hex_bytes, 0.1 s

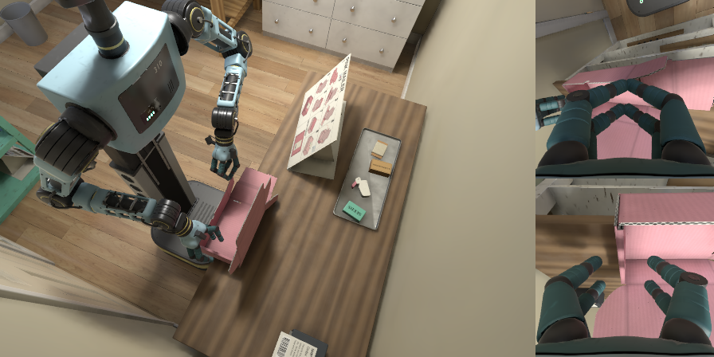R -180 1011 273, 46 87 -19, 38 1 93, 55, tips 19 -36 131, 19 36 131, -19 36 131, -19 -35 131. L -148 987 529, -5 88 -46, 64 39 67, 0, tips 19 7 127, 19 -3 125, -19 -5 126, -19 5 126. Base. Camera 1113, 0 89 46, 100 0 0

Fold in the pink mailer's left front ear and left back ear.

7F78EB82E80E8EA7F780F80080080080080080080080080080080080084B8598017FF800774FFF80085283A80079F85E80079785480085C861800800800
